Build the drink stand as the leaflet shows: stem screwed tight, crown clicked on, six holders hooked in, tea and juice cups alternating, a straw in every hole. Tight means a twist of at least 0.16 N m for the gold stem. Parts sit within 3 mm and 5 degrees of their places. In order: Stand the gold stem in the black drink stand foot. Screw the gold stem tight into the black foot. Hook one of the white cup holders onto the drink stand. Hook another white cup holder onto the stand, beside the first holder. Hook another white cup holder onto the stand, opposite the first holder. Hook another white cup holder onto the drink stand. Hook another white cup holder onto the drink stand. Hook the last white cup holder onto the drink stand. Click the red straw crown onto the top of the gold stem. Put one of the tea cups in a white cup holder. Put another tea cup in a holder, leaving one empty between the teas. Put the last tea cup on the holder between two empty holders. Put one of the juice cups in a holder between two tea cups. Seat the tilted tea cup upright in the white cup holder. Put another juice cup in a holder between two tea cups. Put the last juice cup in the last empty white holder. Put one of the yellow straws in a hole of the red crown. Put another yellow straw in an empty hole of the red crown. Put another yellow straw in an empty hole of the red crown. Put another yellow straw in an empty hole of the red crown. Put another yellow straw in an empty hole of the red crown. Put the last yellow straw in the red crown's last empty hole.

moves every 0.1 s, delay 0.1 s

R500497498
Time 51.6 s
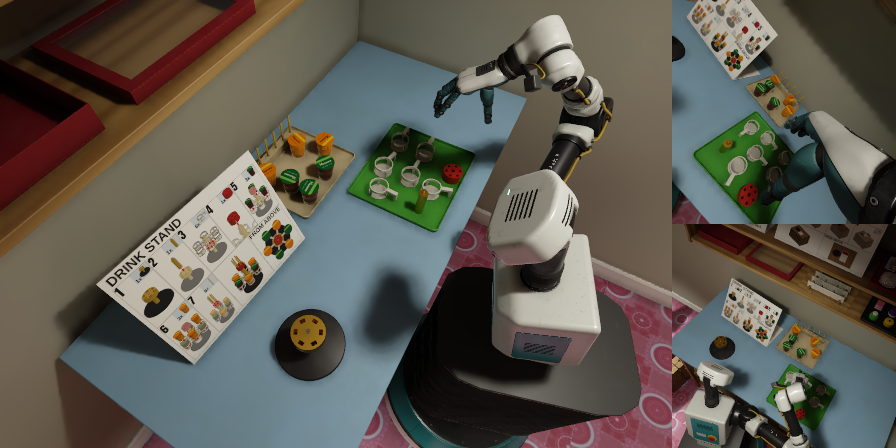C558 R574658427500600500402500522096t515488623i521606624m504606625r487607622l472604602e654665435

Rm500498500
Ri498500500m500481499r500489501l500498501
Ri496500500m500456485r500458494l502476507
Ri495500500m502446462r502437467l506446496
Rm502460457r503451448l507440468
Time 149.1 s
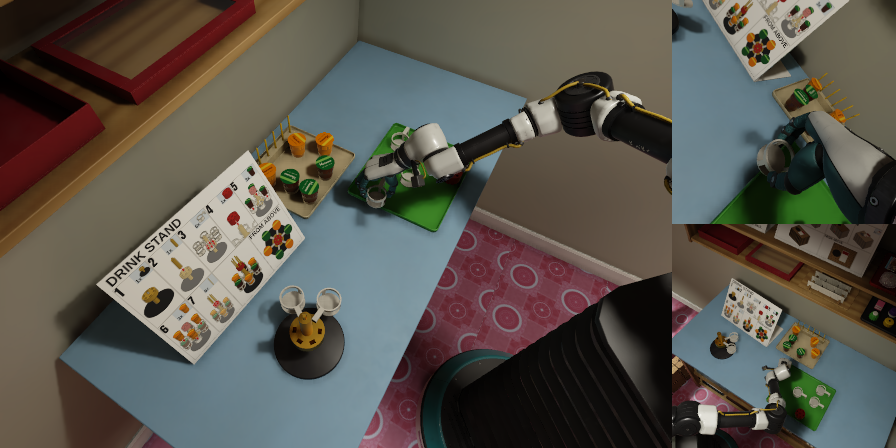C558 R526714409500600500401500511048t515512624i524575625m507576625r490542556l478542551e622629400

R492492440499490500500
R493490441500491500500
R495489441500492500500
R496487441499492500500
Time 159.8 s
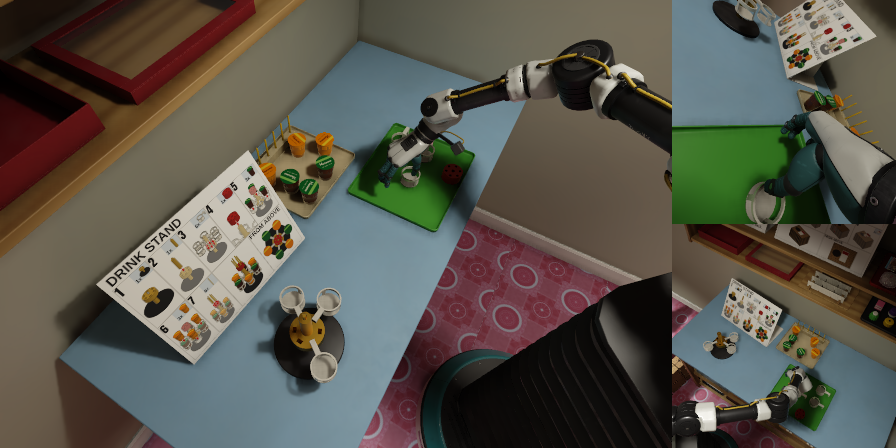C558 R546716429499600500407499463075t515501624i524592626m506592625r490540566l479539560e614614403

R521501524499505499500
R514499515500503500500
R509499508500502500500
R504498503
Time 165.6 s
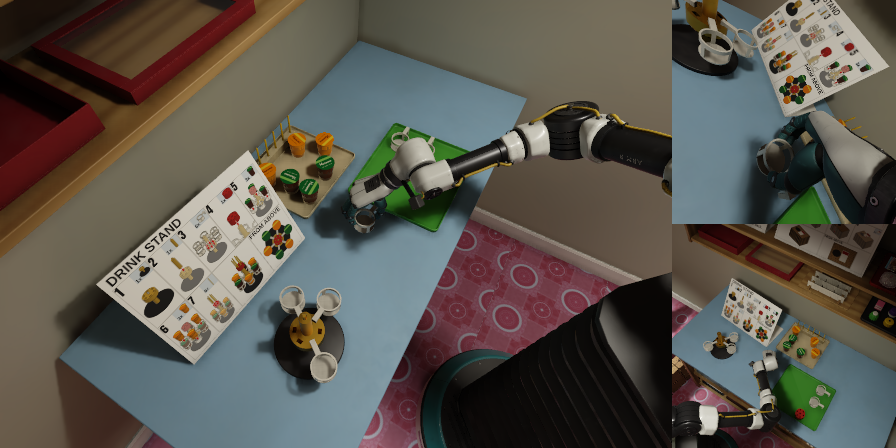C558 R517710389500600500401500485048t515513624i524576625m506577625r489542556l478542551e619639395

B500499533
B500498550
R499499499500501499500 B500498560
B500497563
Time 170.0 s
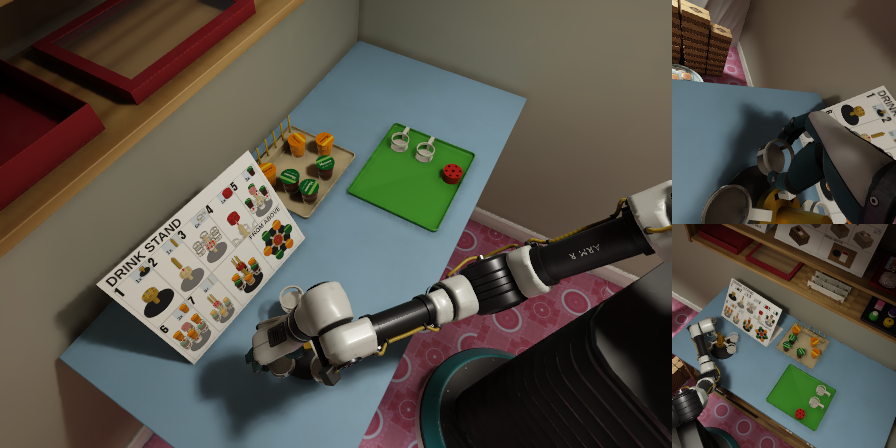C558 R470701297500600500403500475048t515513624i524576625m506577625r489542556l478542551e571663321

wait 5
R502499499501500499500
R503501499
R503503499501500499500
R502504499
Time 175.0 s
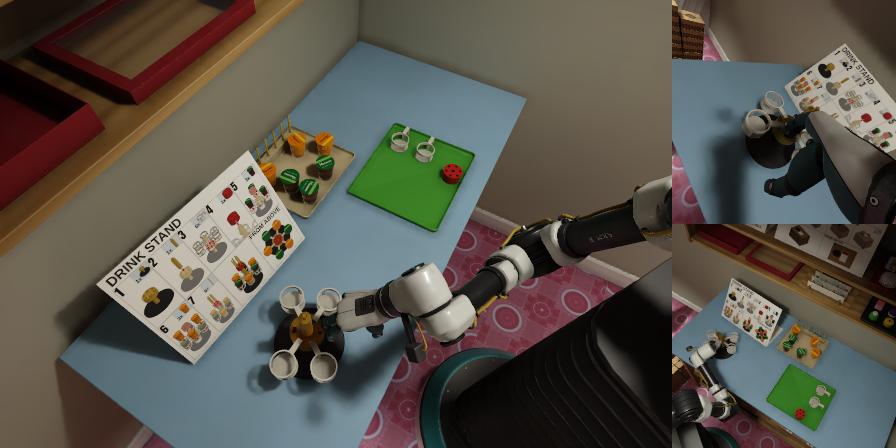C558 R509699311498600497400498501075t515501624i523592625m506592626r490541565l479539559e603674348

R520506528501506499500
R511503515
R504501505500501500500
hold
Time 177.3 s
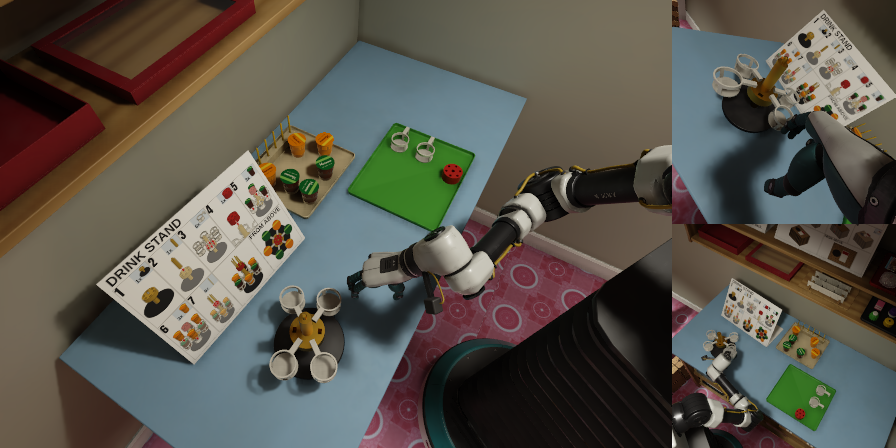C558 R521702334499600498400499510075t515501624i523592625m506592626r490541565l479539559e614666376

B473478500
B470476500
B468474500
B466473501
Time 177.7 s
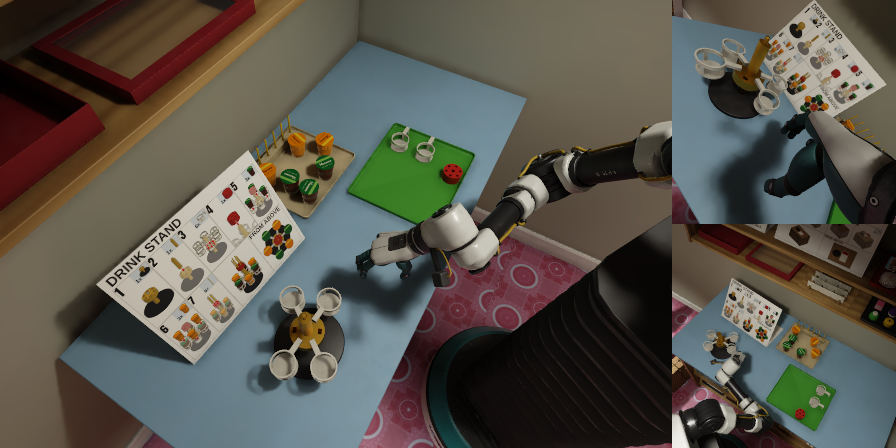C558 R526702347499600498400499510075t515501624i523592625m506592626r490541565l479539559e619666389

B465472501
B463471500
B462470500
B461469500
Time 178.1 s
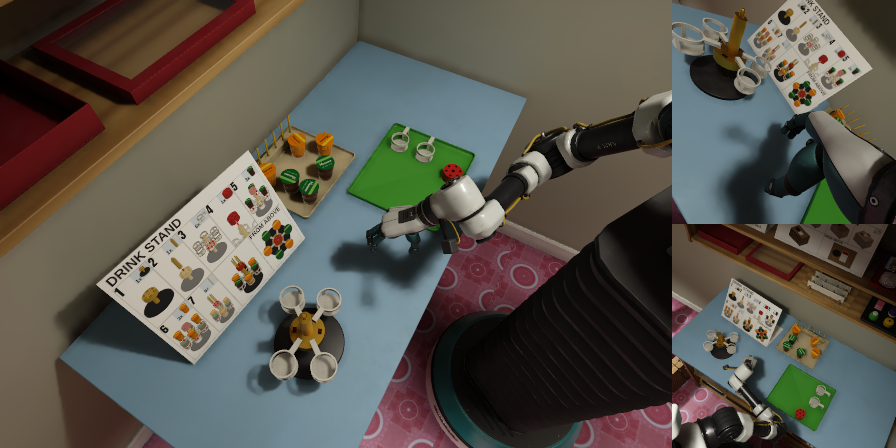C558 R533702364499600498400499510075t515501624i523592625m506592626r490541565l479539559e626666406

B460468500
B460468500
B460468500
B460468500
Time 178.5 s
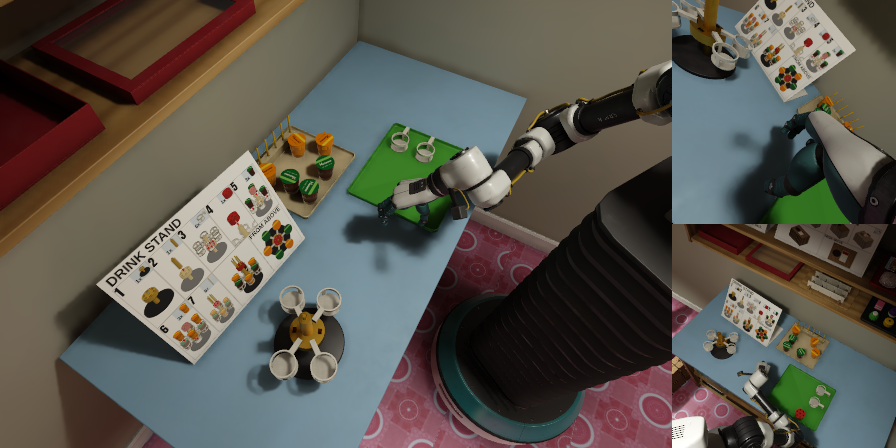C558 R541702383499600498400499510075t515501624i523592625m506592626r490541565l479539559e633666426

B460468500
B461469501
B461469500
B462469500
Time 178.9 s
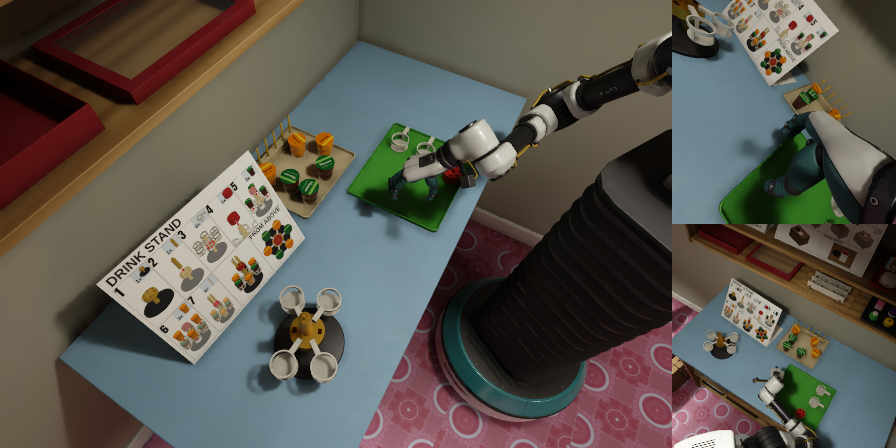C558 R549702403499600498400499510075t515501624i523592625m506592626r490541565l479539559e641666445

B462470500
B464471501
B465473500
B467474500
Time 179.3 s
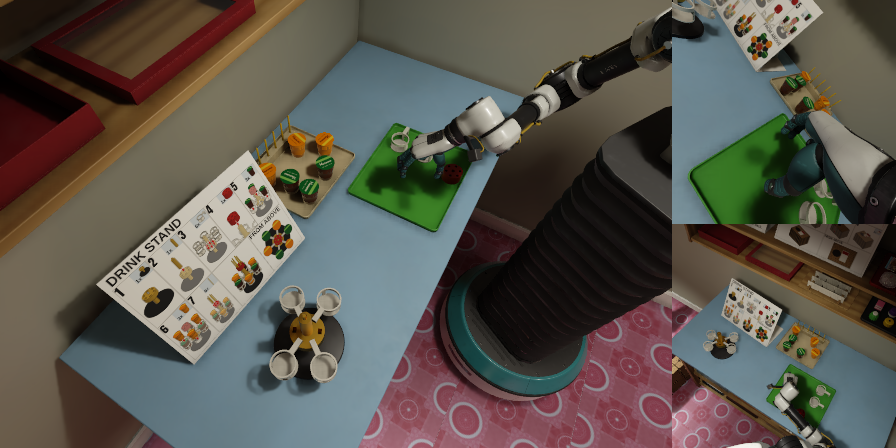C558 R556702421499600498400499510075t515501624i523592625m506592626r490541565l479539559e648666463

B470476500
B472477500
B474479500
B476481500
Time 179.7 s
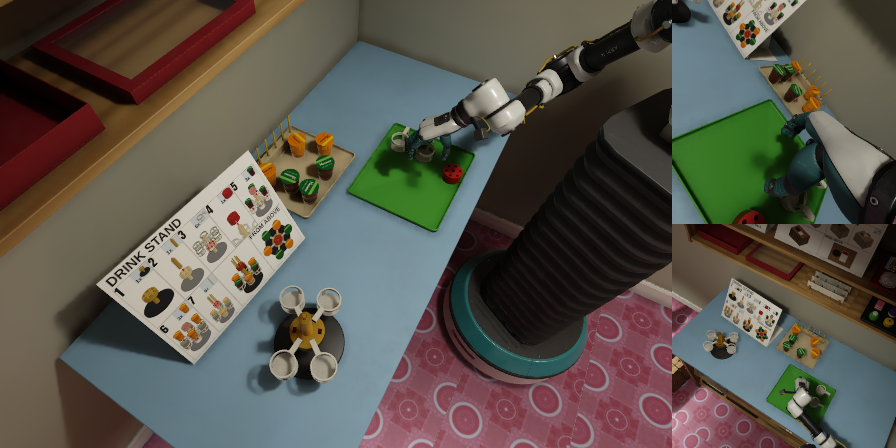C558 R562702436499600498400499510075t515501624i523592625m506592626r490541565l479539559e654666478

B479483500
B481485500
B484487500
B487490500
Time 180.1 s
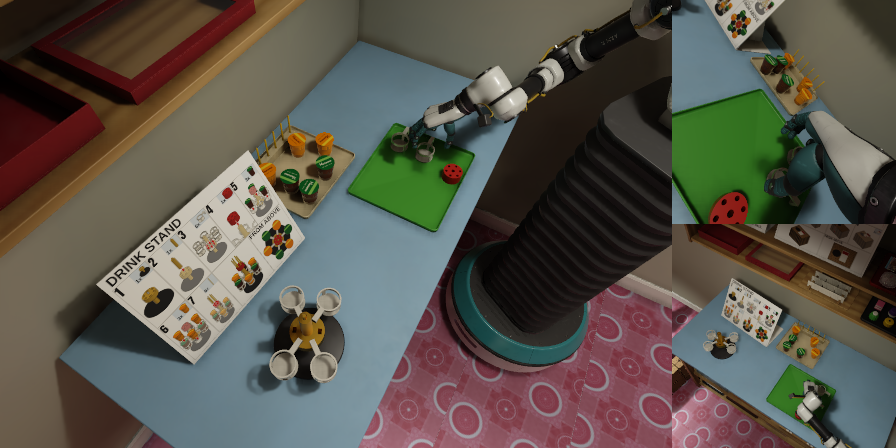C558 R567702447499600498400499510075t515501624i523592625m506592626r490541565l479539559e659666489

B490492500
B493494500
B496497500
hold
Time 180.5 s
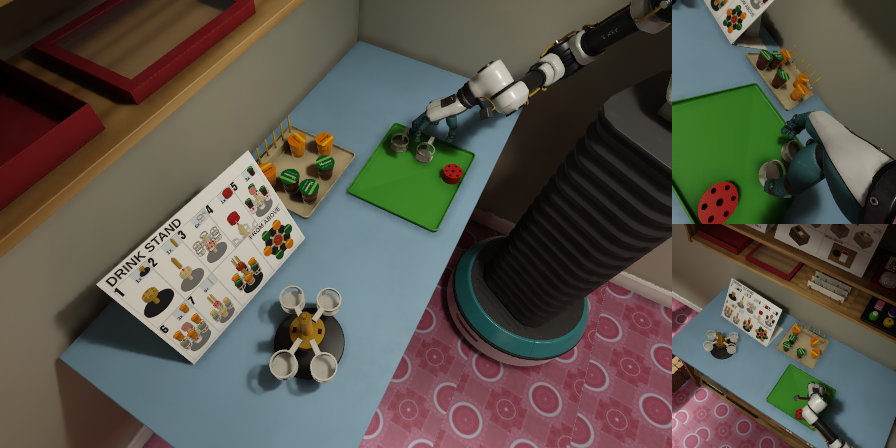C558 R569702453499600498400499510075t515501624i523592625m506592626r490541565l479539559e661666495

hold
hold
hold
hold
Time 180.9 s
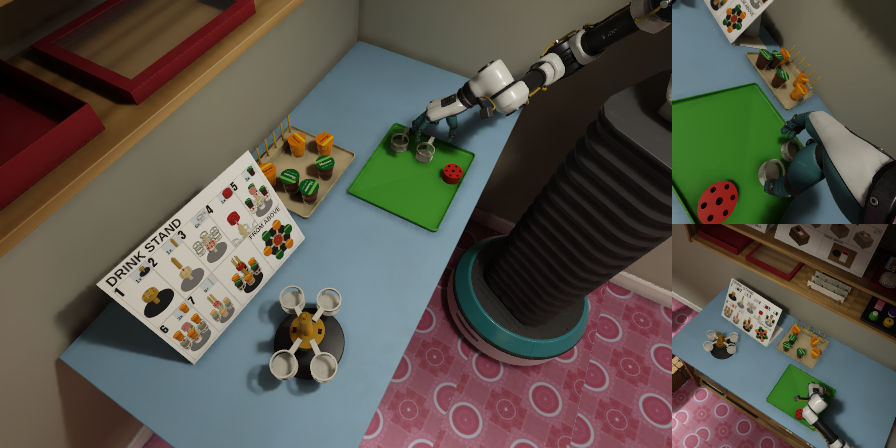C558 R569702453499600498400499510075t515501624i523592625m506592626r490541565l479539559e661666495

R500506505500502500500
R500513510501504500500
R500522516501506499500
R500526519501506499500
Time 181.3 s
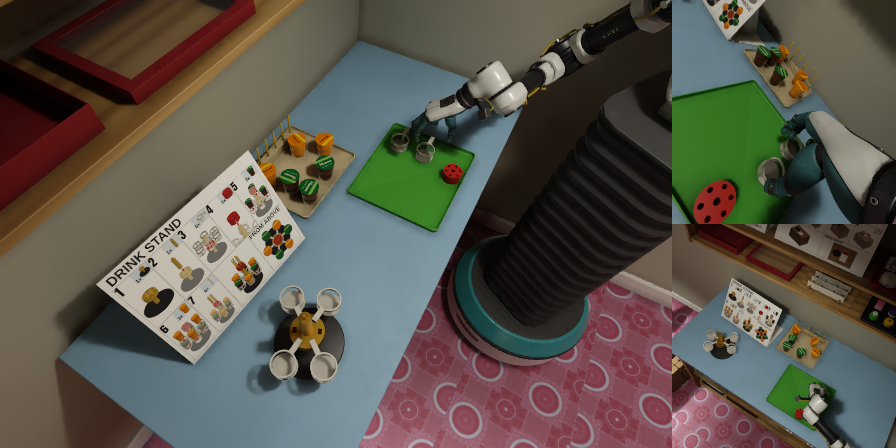C558 R569704455499600498401499512075t515501624i523592625m506592626r490541565l479539559e662666496

R500524519501506500500
R500519515501505500500
R500513510501504500500
R500508505
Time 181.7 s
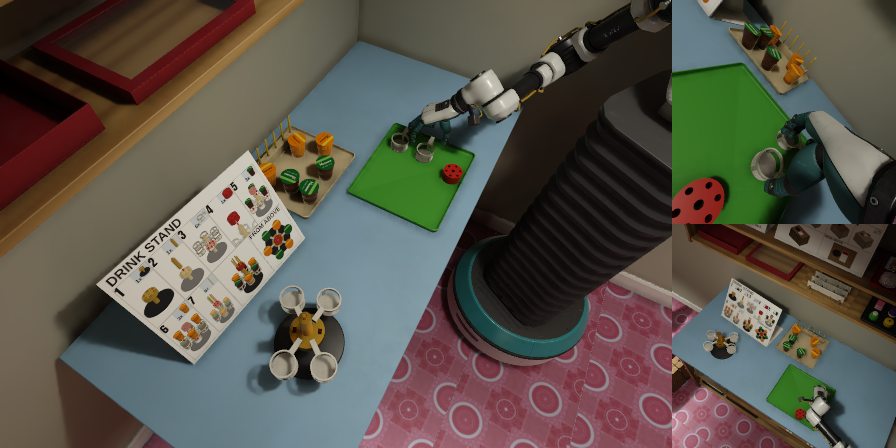C558 R569714462500600500402500520075t515501624i523592625m506592626r490541565l479539559e664665497

R500503502
hold
hold
hold
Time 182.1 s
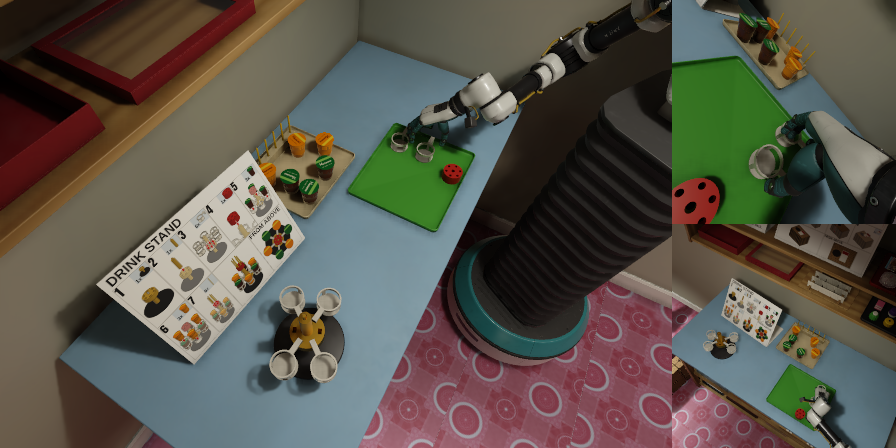C558 R569716464500600500402500522075t515501624i523592625m506592626r490541566l479539559e664665497

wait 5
R500498498
hold
hold
hold
R501506498500501500500t500505500i500494500m500495500
R502513498
R502517498t500505500i500494500m500495500
R501515499t500505500i500494500m500495500
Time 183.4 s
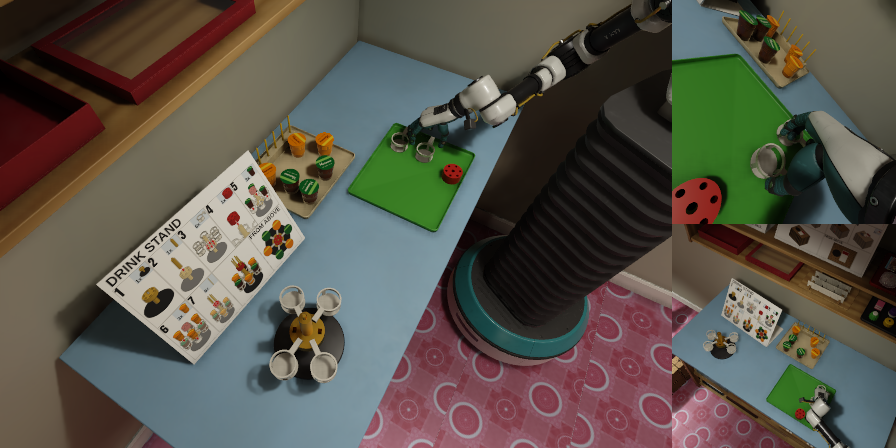C558 R569719464500600500403500523067t515505624i523587625m506588626r490541565l479539559e665667495

R500513499i500494500m500495500
R500509499t500504500i500495500m500495500
R501505499t500504500i500495500m500495500
Rt500504500i500495500m500495500
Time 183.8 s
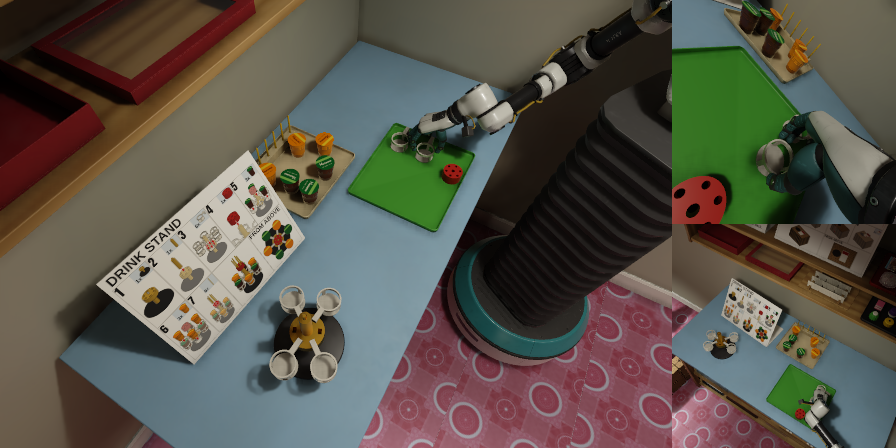C558 R569725464500600500403500523056t515510624i523580625m506582626r490541566l479539559e667669492

R500499499t500499500i500501500m500494500
Rt500503500i500499500m500498499
Rt500513499i500495500m500496499r500500499l500501498
Rt501522497i499490499m500493498r500500497l501500497
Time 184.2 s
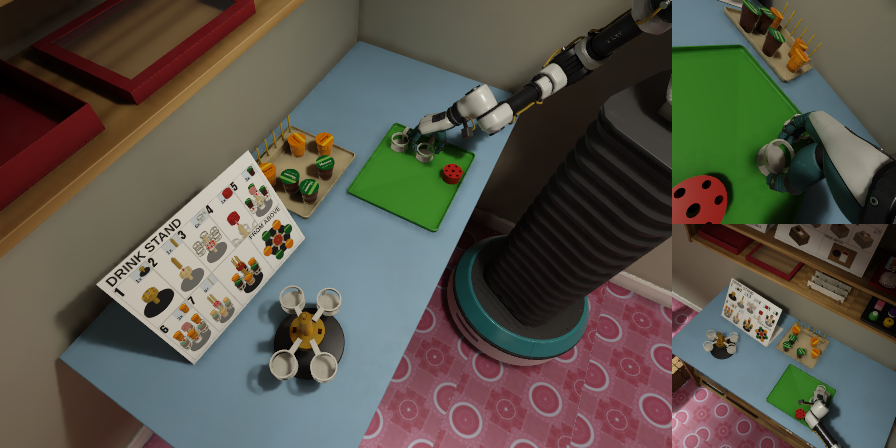C558 R569725464500600500403500523053t515510624i524578625m506578625r490541565l479539559e667669491

Rt501523496i499490498m500490497l501500497
Rt501523496i499488498m500487497r500500497l501501497
Ri499488498r500500497l501500498
R500493499l500500498
R500482498r500500497l500500498
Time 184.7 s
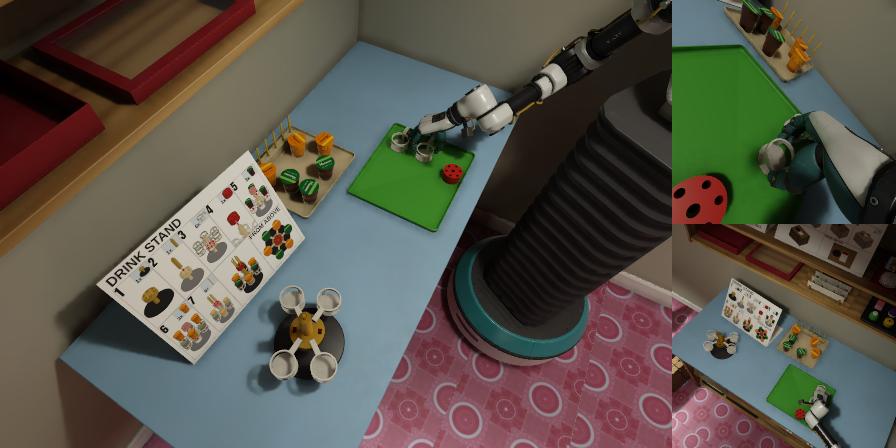C558 R569725464500600500403500523048t515514624i524577625m506578625r490541561l479540555e667669491

R500473494500497500500
R501470487500491499500r500501497l500501498
R501473481500486499500
R501479476500482500500
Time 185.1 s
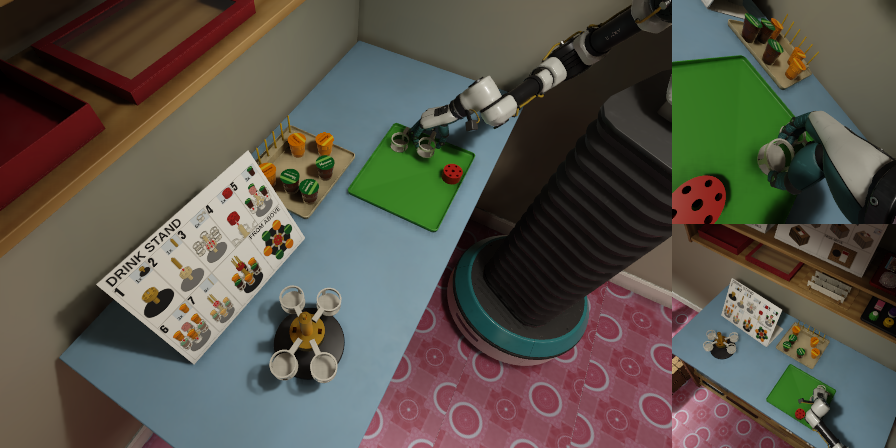C558 R569717462500600500402500518048t515514624i524577625m506577625r490541558l479540553e665667495

R501485474500481500500r500501499l500501499
R501487473500480500500
R501487473500480499500
R501487474500480500500t502522496r500501499
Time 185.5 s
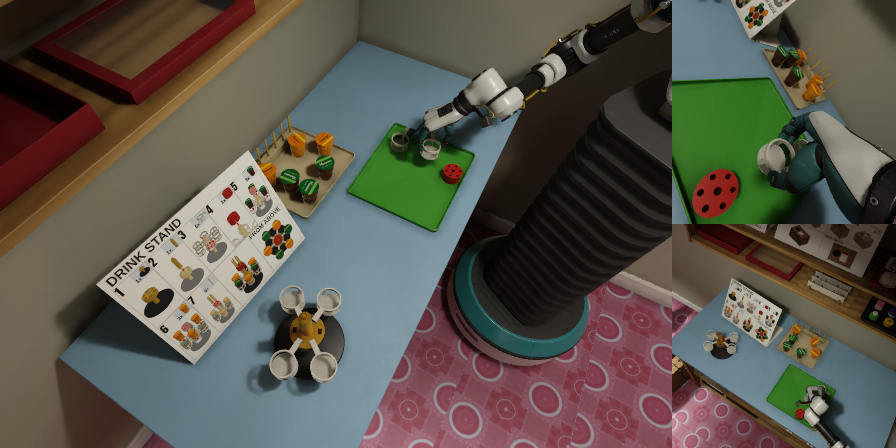C558 R570710452500600500400500492048t515514624i524577625m506577625r490542557l478541551e663666496

R501485474500481500500
R501484474500481500500
R501480473500480499500
R501478473500480499500
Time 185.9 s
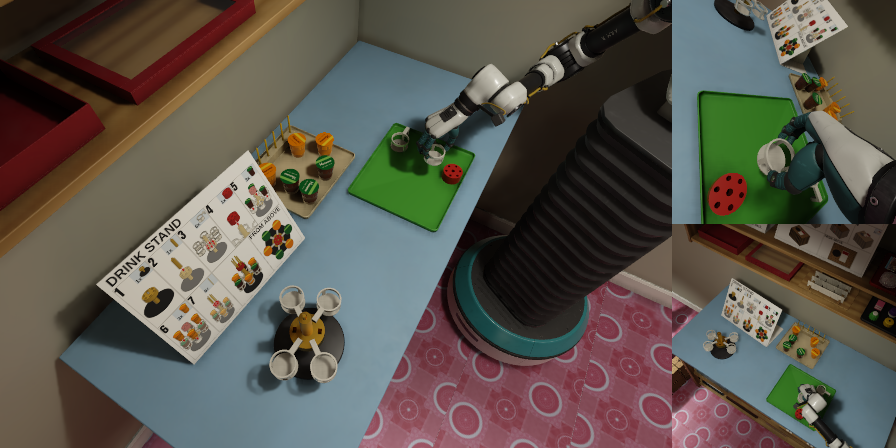C558 R570705442500600500406500466048t516514624i524577625m506577625r490543556l478541551e660667493

R501475474499480500500
R501474473499480500500
R501472474500481500500
R501469473500481500500
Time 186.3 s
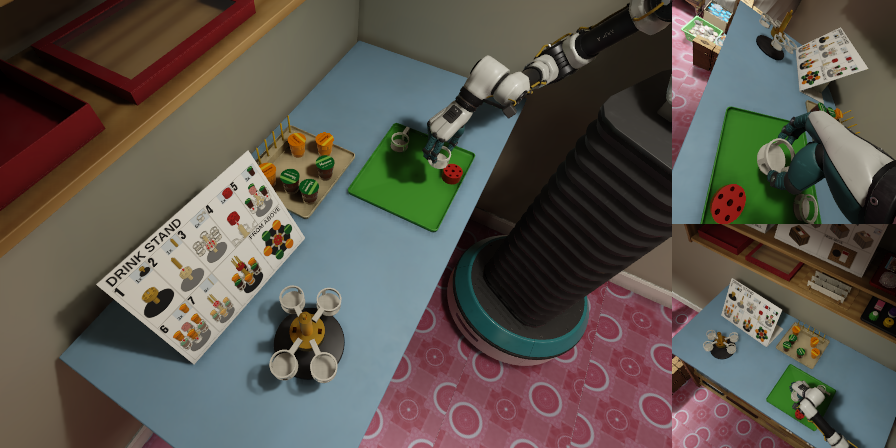C558 R570696432500600500419500441048t516514624i524577625m506577625r490543556l478541551e653667490

R502466473500481499500
R501464473500480499500
R501463474499480500500
R501462474499480500500
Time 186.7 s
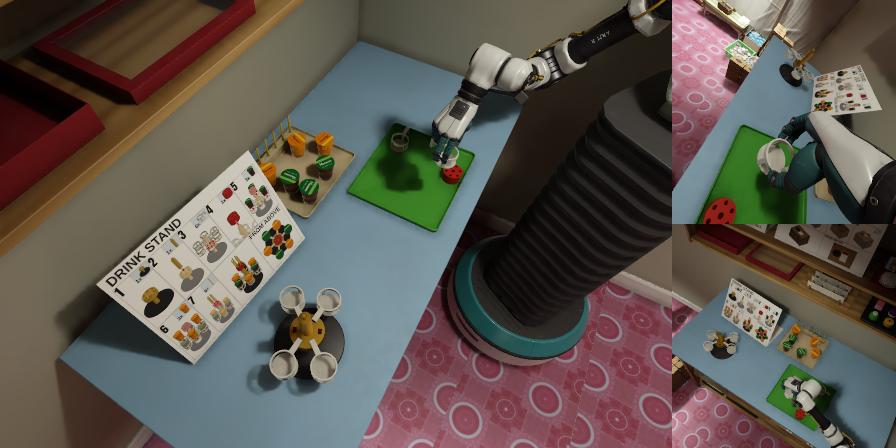C558 R571683422500600501438501422048t516514624i524577625m506577625r490543556l478541551e643668483

R501461474500481500500t500522496m500489497
R501462474500481499500
R502466476500483499500
R502470480500485500500
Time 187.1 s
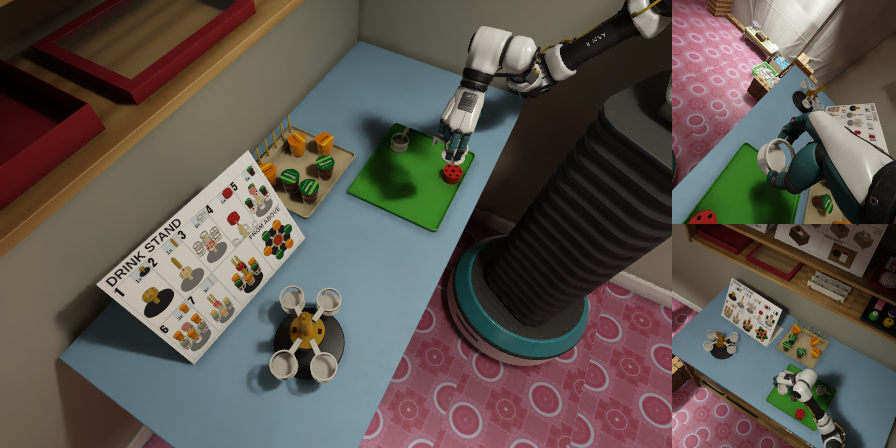C558 R571669412500600500461500408048t515514624i524577625m506577625r490543556l478541551e631666471

R502479486500490500500
R501489493
hold
hold
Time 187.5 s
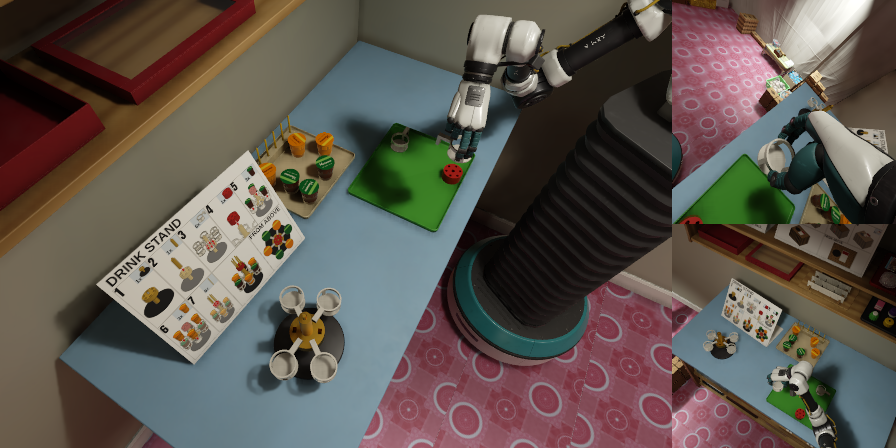C558 R571660406500600500475500403048t515514624i524576625m506577625r490543556l478541551e625664462

hold
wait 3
R502499499
hold
hold
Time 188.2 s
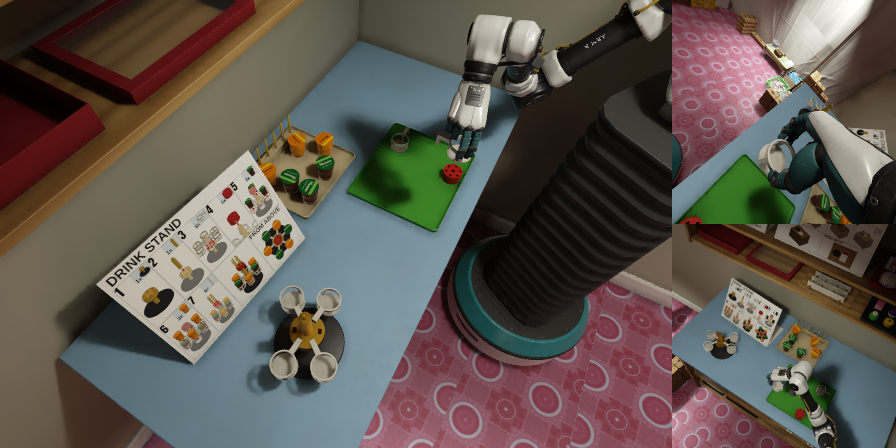C558 R571660406501600500475500403047t515514624i524575625m506577625r490543556l478541551e625664462

hold
B501500500
B505502500
R501498499 B511504500
B517505500
B522507500
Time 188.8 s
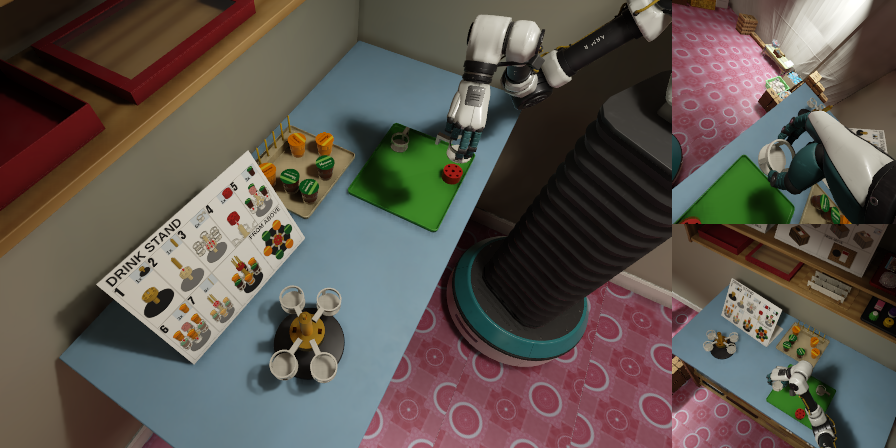C558 R571660405500600500475500403047t515514624i524575625m506577625r490543556l478541551e624664460

B528509500
B533511500
B538512500
B541513500
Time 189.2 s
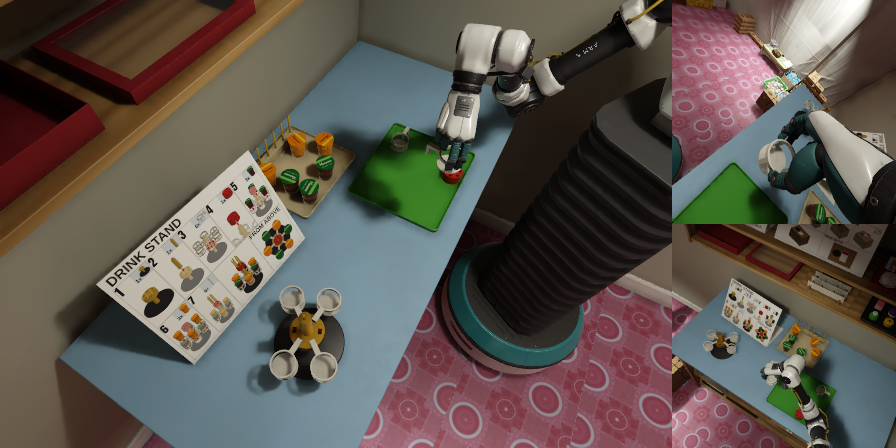C558 R563660396500600500475500403047t515514624i524575625m506577625r490543556l478541551e616664452

B545514500
B548515500
B550516500
B552516500
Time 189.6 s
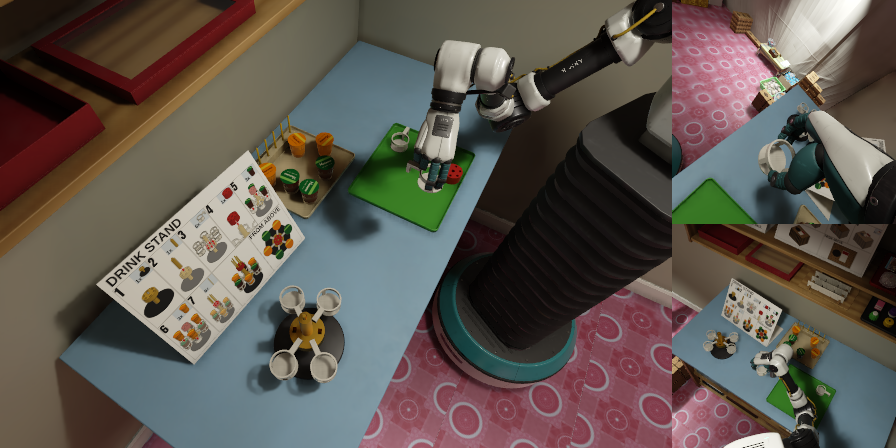C558 R550660382500600500475500403047t515514624i524575625m506577625r490543556l478541551e603664438

B553517500
B554517500
B553517500
B552516500
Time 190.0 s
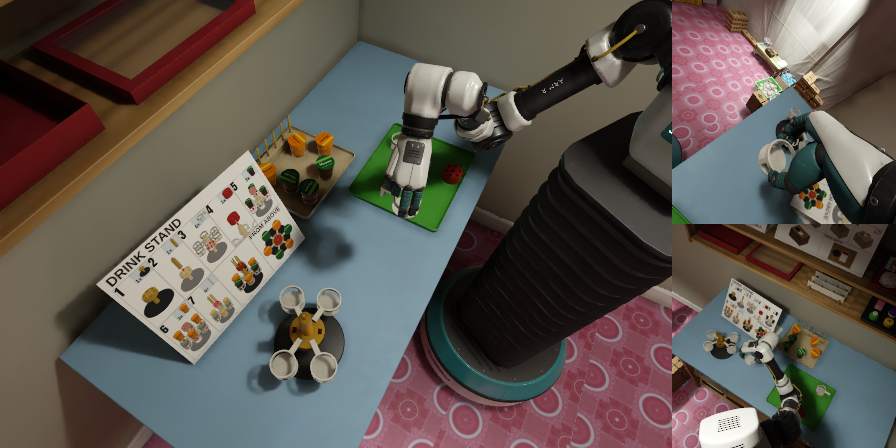C558 R534660365501600500475500403047t515514624i524575625m506577625r490543556l478541551e587664421

B549516500
B548515499
B544514499
Rt502522496 B541513500
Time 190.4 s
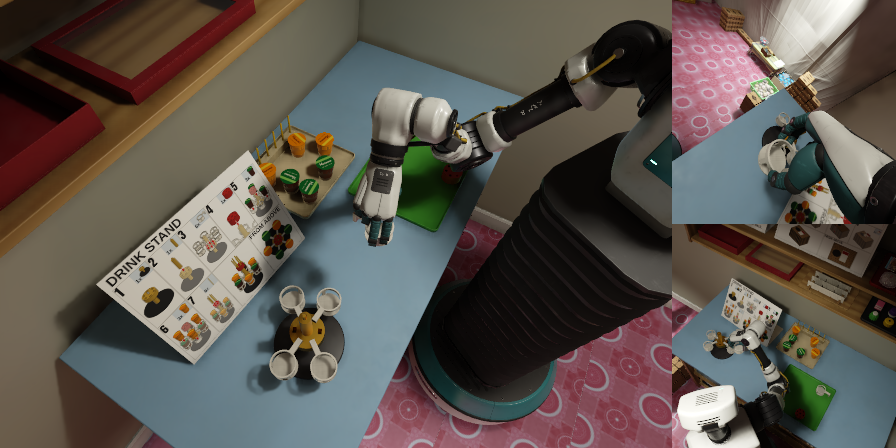C558 R519660349501600500475500403047t515514624i524575625m506577625r490543556l478541551e573664405

B537512500
B532510500
B527508500
B522507500
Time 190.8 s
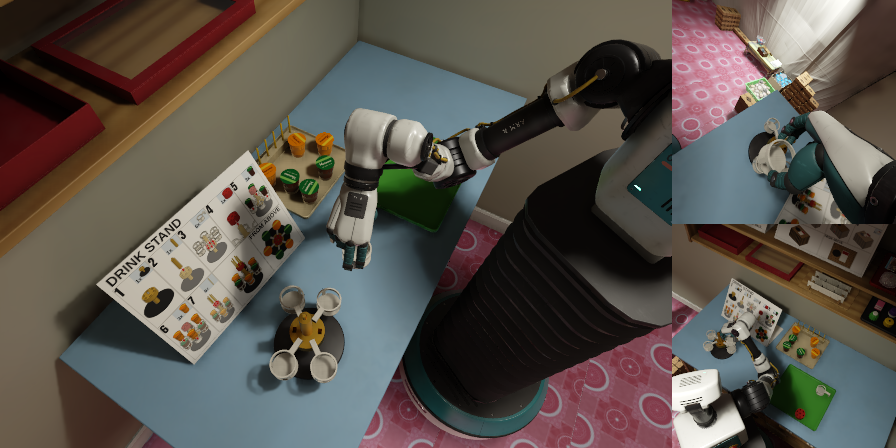C558 R508660337501600500475501403047t515514624i524575625m506577625r490543556l478541551e562664394

B516505500
B510503500
hold
hold
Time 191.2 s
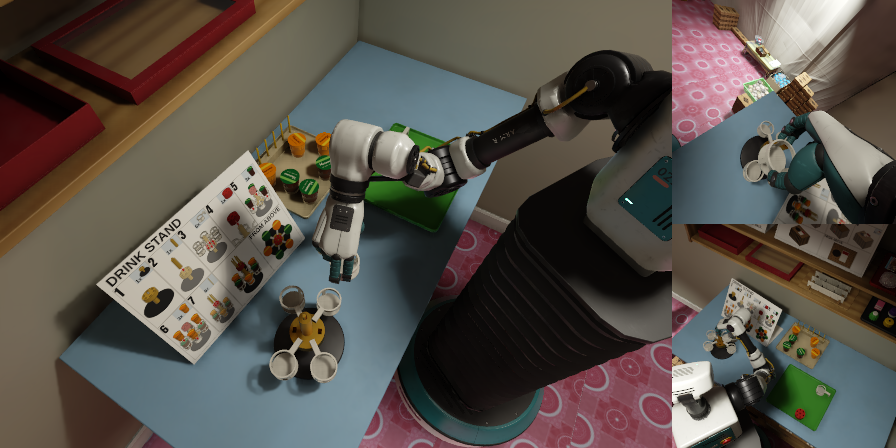C558 R503660332501600500475500403047t516514624i524575625m506577625r490543556l478541551e557664389

hold
R502508494500496500500
R501520487500492500500
R501532481500487500500
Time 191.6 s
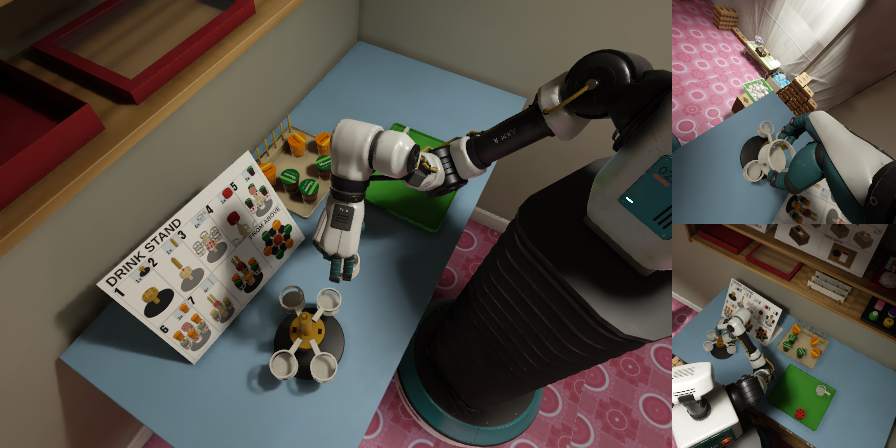C558 R503661332500600500476500403047t516514624i524575625m506577625r490543556l478541551e557664387

R502538479500484501500
R503544477500482501500
R504547476500481500500
R504547476500481500500
